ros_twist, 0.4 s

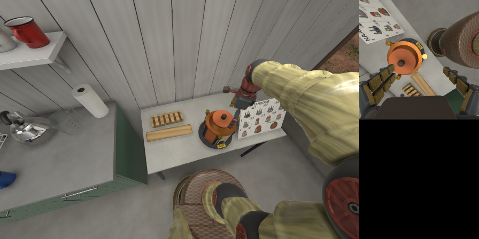R 412 -76 390, 0 -1 -100, -94 35 0, 132. Base. Camera 44 193 924, 54 1 -84, 3 -100 0

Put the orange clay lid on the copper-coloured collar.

finished: true
